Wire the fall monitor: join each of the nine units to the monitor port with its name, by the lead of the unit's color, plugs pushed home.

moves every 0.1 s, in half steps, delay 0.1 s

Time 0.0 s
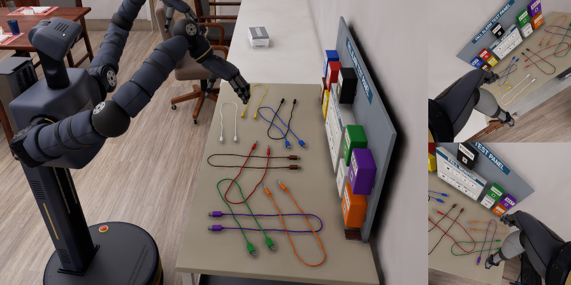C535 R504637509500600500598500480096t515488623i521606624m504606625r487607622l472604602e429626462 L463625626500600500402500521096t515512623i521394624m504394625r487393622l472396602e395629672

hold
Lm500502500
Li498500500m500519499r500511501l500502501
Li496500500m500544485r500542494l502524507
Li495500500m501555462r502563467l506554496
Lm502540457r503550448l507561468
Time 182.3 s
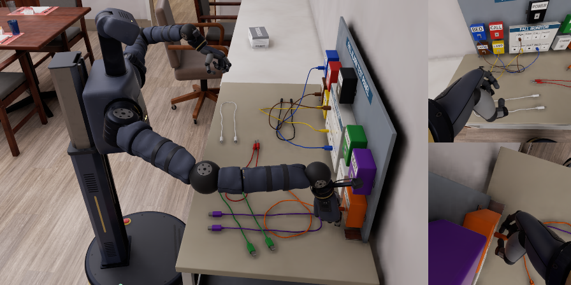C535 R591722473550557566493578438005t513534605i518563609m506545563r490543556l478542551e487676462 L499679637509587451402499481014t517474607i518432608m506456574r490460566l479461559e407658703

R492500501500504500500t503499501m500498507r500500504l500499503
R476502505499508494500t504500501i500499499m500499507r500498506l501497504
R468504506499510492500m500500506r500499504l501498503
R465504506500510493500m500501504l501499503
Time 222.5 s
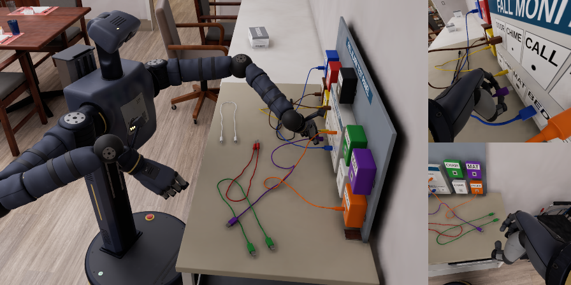C535 R465679458526586543585500448014t517526606i517567608m507543575r490540566l479539560e357661428 L594723568549587494480505402005t519467607i518440608m507454560r490456554l478457549e521657607

hold
Lt500484491i504518488m500501501l501501501
hold
hold
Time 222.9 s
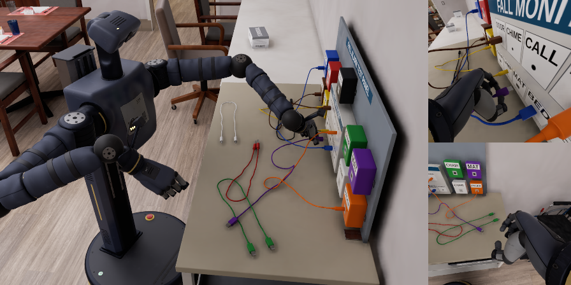C535 R465679458526586543585500448014t517526606i517567608m507543575r490540566l479539560e357661428 L594723568549587494480505402005t519468607i518440608m507454561r490456555l478458550e521657607

hold
hold
hold
hold
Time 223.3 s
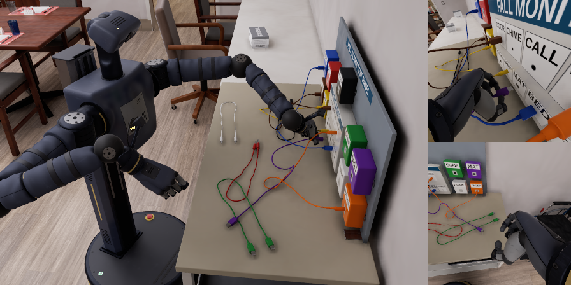C535 R465679458526586543585500448014t517526606i517567608m507543575r490540566l479539560e357661428 L594723568549587494480505402005t519468607i518440608m507455562r490456555l478458550e521657607

hold
hold
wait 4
L508498499500500503500
L517496498
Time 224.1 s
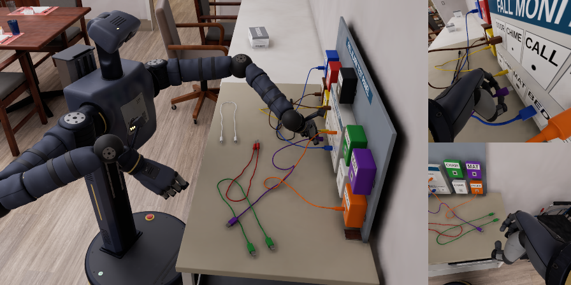C535 R465679458526586543585500448014t517526606i517567608m507543575r490540566l479539560e357661428 L594723568549587494480505402005t519468607i518440608m507455562r490456555l478458550e521657607

L515498496
L511500498
L508500499
L507498500
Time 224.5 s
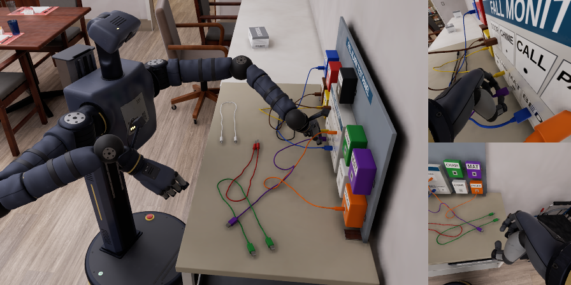C535 R466679458526586543585500448014t517526606i517567608m507543575r490540566l479539560e357661428 L597722568548588494480505402005t519468607i518440608m507455562r490456555l478458550e521658604

L506498499e501494488
L506500499
L506498499
L506500499
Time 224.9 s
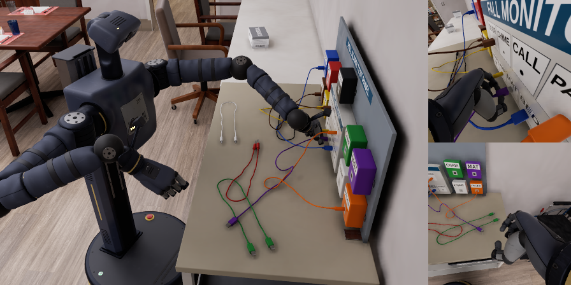C535 R465679458526586543585500448014t517526606i517567608m507543575r490540566l479539560e357661428 L599722568548588494480505402005t519468607i518440608m507455562r490456555l478458550e521657603

Lt501480488i505521485m500500501
Lt502477485i506523482
Lt502474483i506526479
Lt503471480i507528476
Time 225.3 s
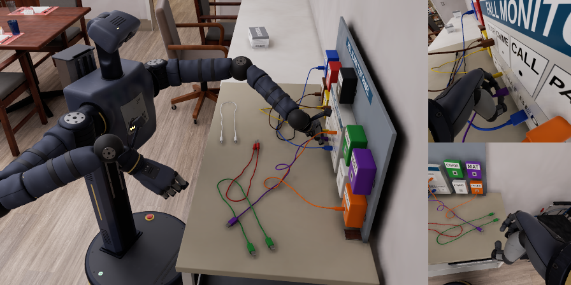C535 R465679458526586543585500448014t517526606i517567608m507543575r490540566l479539560e357661428 L599722568548588494480505402005t519468607i518440608m507455563r490456555l478458550e521657602

Lt504469476i508530472
Lt504468475i508531471
L507498498t504467474i508532470
L511498498t504468475
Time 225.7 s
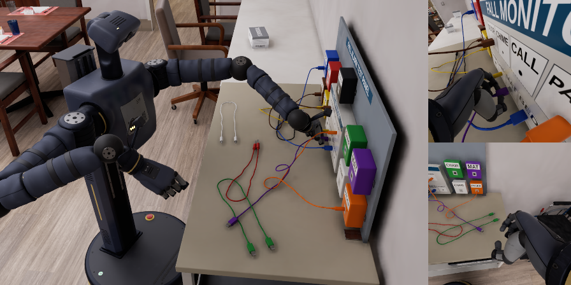C535 R465679458526586543585500448014t517526606i517567608m507543575r490540566l479539560e357661428 L599722568548588494480505402004t519467607i518439608m507455563r490456555l478458550e521657602

L513500500
L512500501
L507498500t505471477i509535469
L502500501t504477484i506530479
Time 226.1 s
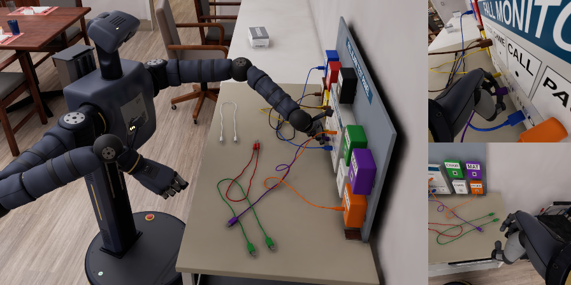C535 R465679458526586543585500448014t517526606i517567608m507543575r490540566l479539560e357661428 L600722567548588494480505402003t517464606i518437609m507455563r490456555l478458550e520658601

Lt502491496i502512495
Lt500501500i500499500
Lt500502500i499497500
Li499496500
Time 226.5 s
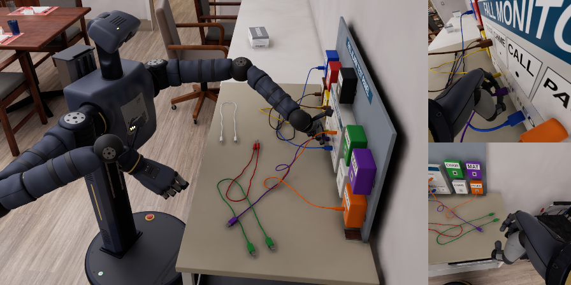C535 R465679458526586543585500448014t517526606i517567608m507543575r490540566l479539560e357661428 L600722568548587494480504402004t517466607i518438609m507455563r490456555l478458550e521658601

Li500498500
L497500500499498502500
L486500502500496500500i500501500
L476500502500492497500t500501500m500500502r500501501l500501501
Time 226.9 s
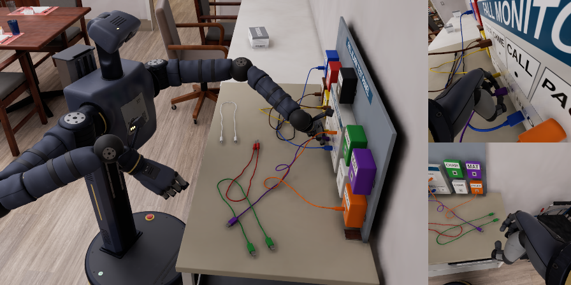C535 R466679458526586543585500448014t517526606i517567608m507543575r490540566l479539560e357661428 L600722567548588494480504402008t517467607i518434609m507455563r490456555l478458550e521658601

L473500502498490496500m500501502r500501502
L476500502500492497500t500502499i500501499m500501505r500502504l501502505
L486500502m500501507r500501503l501501504
Lt500501500m500501507r500502506
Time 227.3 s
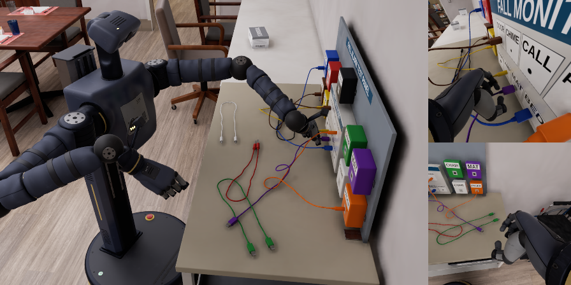C535 R465679458526586543585500448014t517526606i517567608m507543575r490540566l479539560e357661428 L595722568550587497486504401008t517468607i517435609m507456565r490458558l478460552e521657603

Lm500500505r500500504l500501505
Lt500496500i500504500m500500504r500501506l500501505
Li501505500
Li501505500
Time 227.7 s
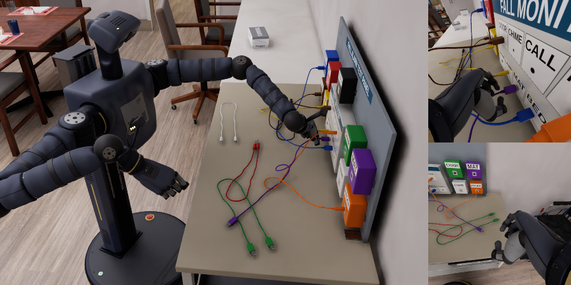C535 R465679458526586543585500448014t517526606i517567608m507543575r490540566l479539560e357661428 L595722568550587497487504401007t517468606i518437608m507457573r490459564l478461558e521657603

Lt501498500i501505500
Lt500499500i500505500
Lt500498500i500505500
Lt500498500i501505499
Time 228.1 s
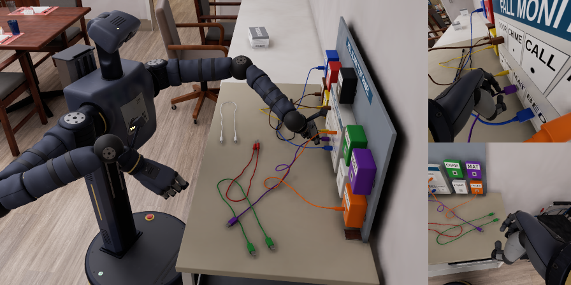C535 R465679458526586543585500448014t517526606i517567608m507543575r490540566l479539560e357661428 L595722568550587497487504401000t518465606i519443608m507457575r490460566l478461560e521657603

Lt500497500i501505499
Lt500497500i500503499
Lt500496500i500500499
Lt500496500
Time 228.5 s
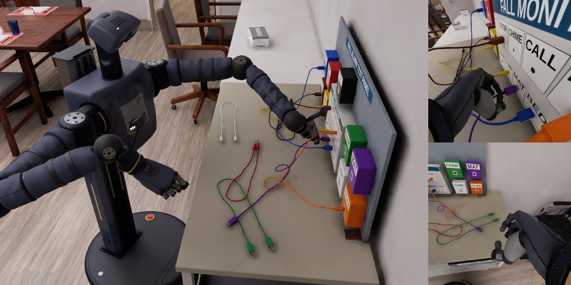C535 R465679458526586543585500448014t517526606i517567608m507543575r490540566l479539560e357661428 L595722568550587497487504401000t517463607i519447609m507457575r490460566l478461560e521657604

Lt500495500
Lt500495500
Lt500495499i500501499
L500500500t501496497i501505497m500500499r500500499
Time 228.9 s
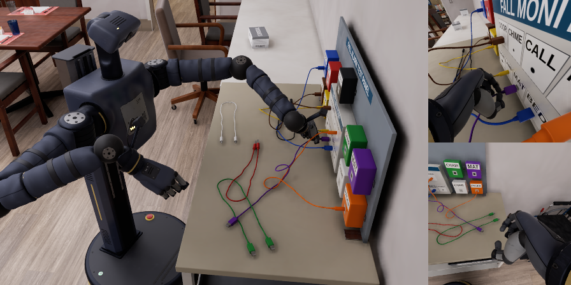C535 R465679458526586543585500448014t517526606i517567608m507543575r490540566l479539560e357661428 L595722568550587497487504401000t517459607i519444609m507457575r490460566l478461560e521657603

Lt501496497i501506497m500500498r500500498l501500499
Lm500500497l501499498
L506500499i501506497r500499498
L511500498t501495497m500500498r500499498l500499498
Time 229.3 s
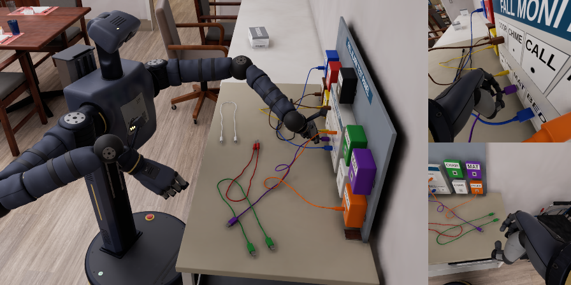C535 R465679458526586543585500448014t517526606i517567608m507543575r490540566l479539560e357661428 L595722568550587497487504401000t517459607i519445608m507457572r490460565l479461558e521657603

L514500498t501494496i501507496m500500498r500500498l500500498
L517502498r500500498
L518502496t503493496i502508496
L518502496t504492496i502509496
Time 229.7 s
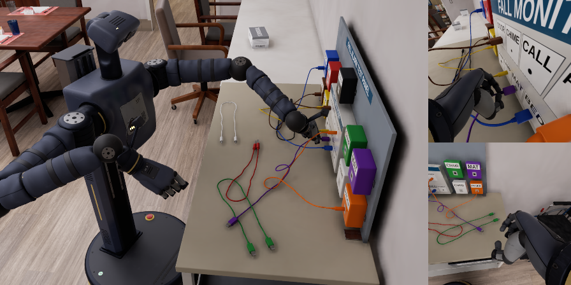C535 R465679458526586543585500448014t517526606i517567608m507543575r490540566l479539560e357661428 L596723568550587497487505401000t515459606i519445608m507457570r490459562l479460556e521658602

L517502498i502509495
L518502499t504491496i501510495
L521504498t504490496i501511494
L523506500t505490495
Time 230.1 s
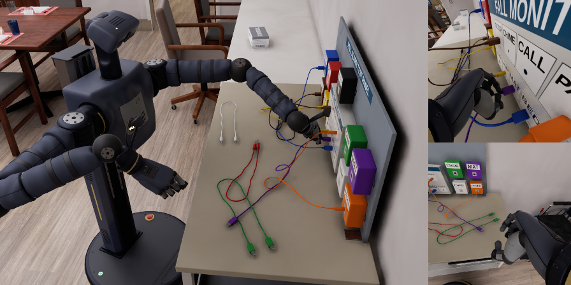C535 R465679458527586543585500448014t517526606i517567608m507543575r490540566l479539560e357661428 L597722568550587497487505401000t514459605i519444609m507457570r490459562l479460556e520659601

L521506498t506490495i502512493
hold
Lt506488495i502513492m500500499
hold
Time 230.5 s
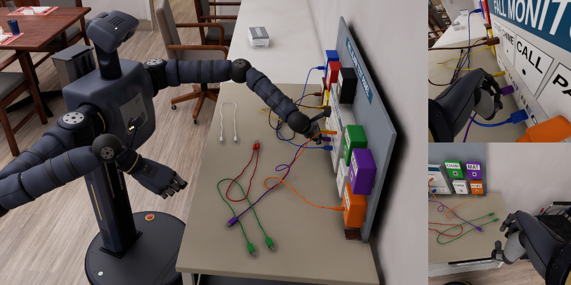C535 R465679458527586543585499448014t517526606i517567608m507543575r490540566l479539560e357661428 L598723568550587497487505401000t513459604i519444608m507457570r490459562l479460556e520659600

L517504500
L510502500t506487494i502515491r500500499l500500499
L502498501500500500500t506487494
Lt506493496i501510493m500500501r500500501l500500501
Lt505504501i500499497m499500503r500500502
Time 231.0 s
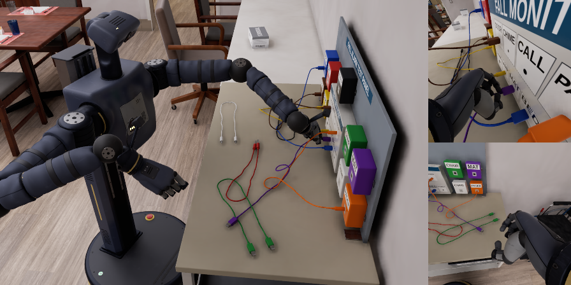C535 R465679458526586543585500448014t517526606i517567608m507543575r490540566l479539560e357661428 L597723568550586497487504401000t513458605i520445609m507457569r490459561l479460555e521659601

L503498500t504511503i498492499m499500505r500501503l501501503
Lt504512503i498490500m500500502r500501503
Lm500500502r500500502l500500502
Lt500503499r500500502
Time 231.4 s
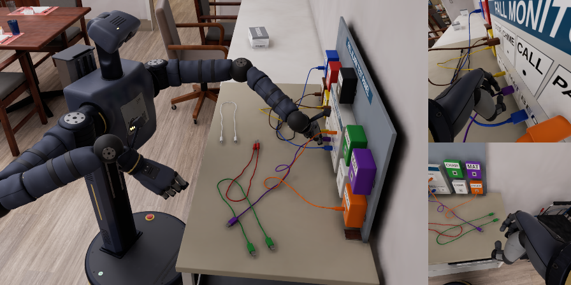C535 R465679458526586543585500448014t517526606i517567608m507543575r490540566l479539560e357661428 L598722567550586497487505401005t517468607i518438607m506457573r490460564l479461558e521659601

Li500500499l500500501
L497498500i500501500
L483484502
L468464503e498464526
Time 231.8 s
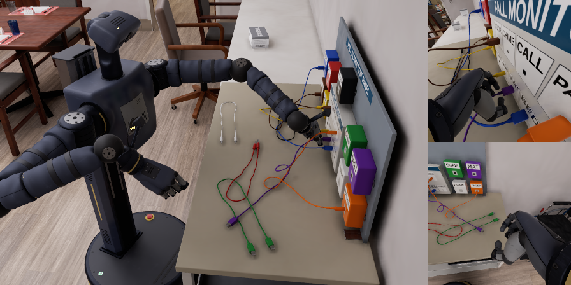C535 R465679458526586543585500448014t517526606i517567608m507543575r490540566l479539560e357661428 L597722568550587497487505401010t517471606i518435607m506457574r491460566l479461559e521658601

L456444505
L449432505t500503501i500497500
L455418504
L466408502t500502500
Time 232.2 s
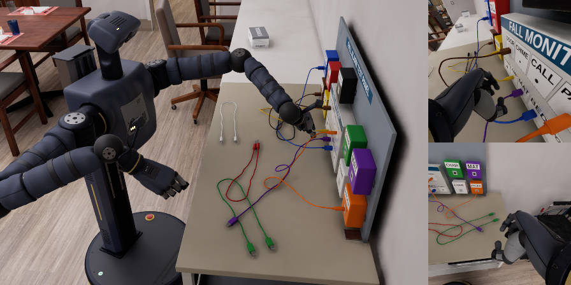C535 R465679458526586543585500448014t517526606i517567608m507543575r490540566l479539560e357661428 L589711568550586497487505401011t517471606i517435608m506457574r491460566l479461559e520650608

L482408501e488450516
L493422500
L500452500
hold
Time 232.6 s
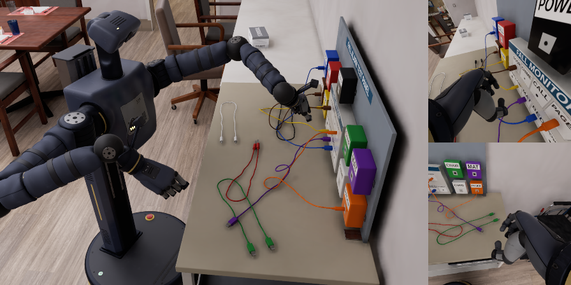C535 R465679458526586543585500448014t517526606i517567608m507543575r490540566l479539560e357661428 L584693569550586497487504401014t517473606i517432608m506457574r491460566l479461559e517640613

L502500501
hold
hold
B500500496
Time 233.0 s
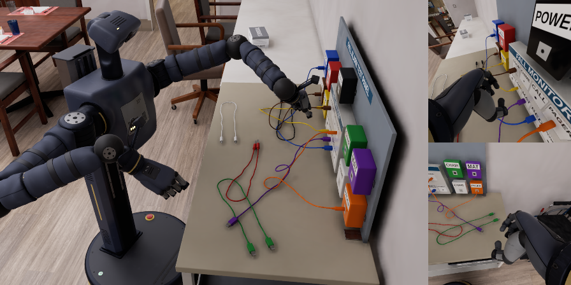C535 R466679458526586543585500448014t517526606i517567608m507543575r490540566l479539560e357661428 L584691569550587497487504401014t517473606i517432608m506457574r491460566l479461559e517640613

B500500488
B500500479
L498500496 B500500471
R497500498 B500500464
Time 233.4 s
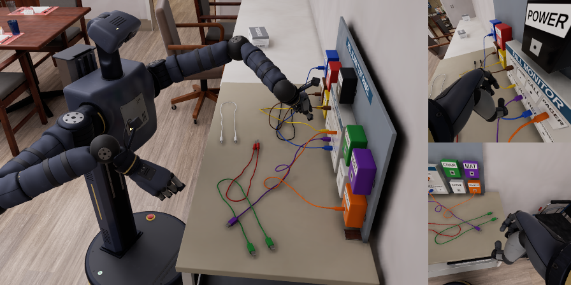C535 R462679456528586542584500445014t517526606i517567608m507543575r490540566l479539560e353661429 L584691563550587496484504401014t517473606i517432608m506457574r491460566l479461559e519640609

B500500456
B500500450
B500500443
L500498497 B500500438
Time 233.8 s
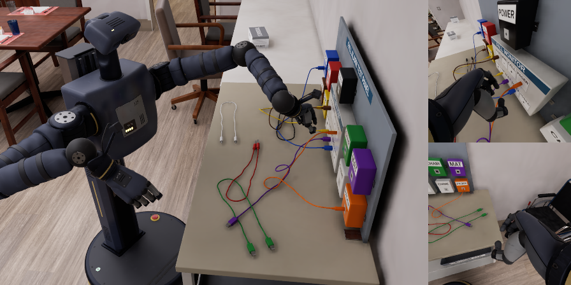C535 R448679448533586538576500435014t517526606i517567608m507543575r490540566l479539560e336661436 L582691539549587489471504404014t517473606i517432608m506457574r491460566l479461559e524640593

B500500432
B500500428
R497500500 B500500424
B500500421
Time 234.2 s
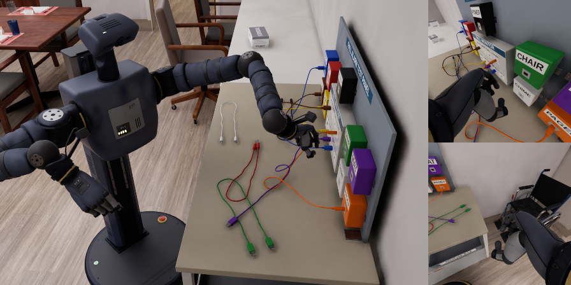C535 R424679440540586531561500421014t517526606i517567608m507543575r490540566l479539560e311661451 L574691502546587480453505412014t517473606i517432608m506457574r491460566l479461559e527640566

B500500419
L498500499 B500500418
B500500417
B500500417
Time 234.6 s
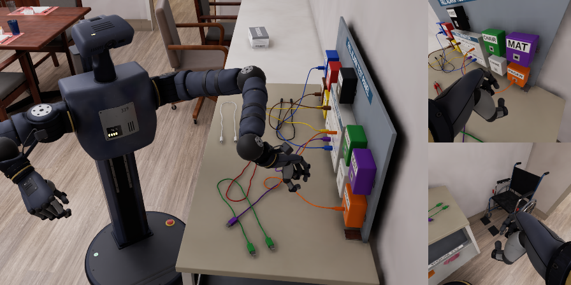C535 R393679437546586520541500409014t517526606i517567608m507543575r490540566l479539560e287661475 L554691461540587470433505426014t517473606i517432608m506457574r491460566l479461559e524640535

B500500419
B500500421
B500500424
B500500427
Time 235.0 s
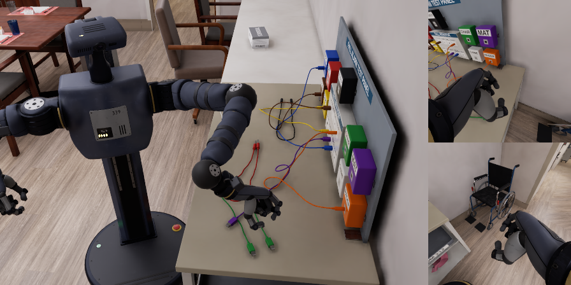C535 R362679442550586508517500401014t517526606i517567608m507543575r490540566l479539560e268661504 L524691425531587461417505445014t517473606i517432608m506457574r491460566l479461559e513640504

B500500432
L502500501 B500500437
B500500443
L503500502 B500500449
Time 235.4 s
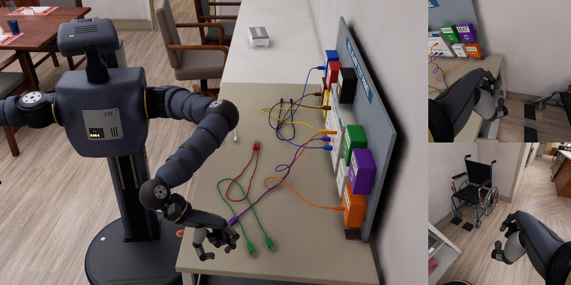C535 R338679452550586498496500400014t517526606i517567608m507543575r490540566l479539560e259661533 L492691402522587455407505463014t517473606i517432608m506457574r491460566l479461559e498640481

R503500500 B500500456
B500500464
B500500471
L503500500 B500500479
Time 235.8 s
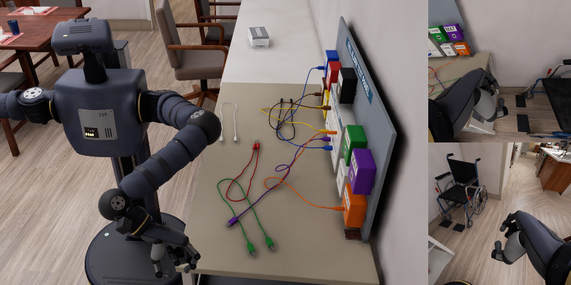C535 R323679461550586491482500402014t517526606i517567608m507543575r490540566l479539560e256661551 L469691390516587452403505476014t517473606i517432608m506457574r491460566l479461559e486640468

R501498498 B500500487
L504500501 B501500496
B510500500
R503500500 B525500501
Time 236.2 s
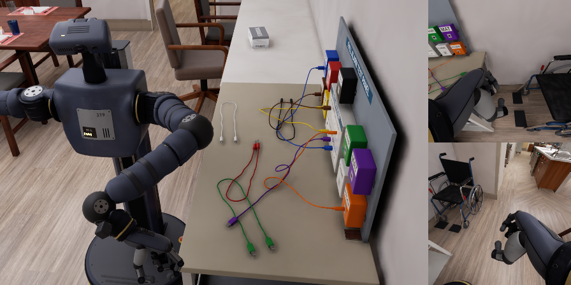C535 R319679464549586489478500402014t517526606i517567608m507543575r490540566l479539560e256661557 L462691387514587452402505481014t517473606i517432608m506457574r491460566l479461559e482640464

L499504494 B541500500
B550500500
B552500500
B547500499
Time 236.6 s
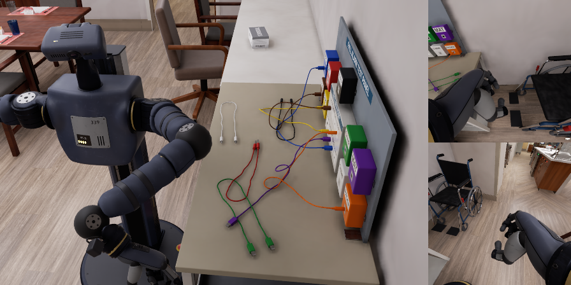C535 R317679449549586489478500402014t517526606i517567608m507543575r490540566l479539560e254661542 L460691372514586452402505481014t517473606i517432608m506457574r491460566l479461559e481640449

B537500499
B522500500
B507500502
B500500509
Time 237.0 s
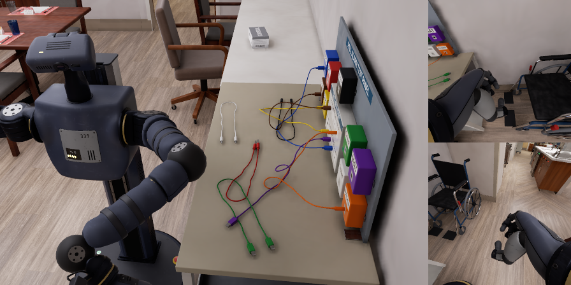C535 R314679432549586489478500402014t517526606i517567608m507543575r490540566l479539560e251661526 L457691355514587452402505481014t517473606i517432608m506457574r491460566l479461559e478640433

B499500521
R503500500 B499500534
L504504495 B500500545
L506502499 B500500553
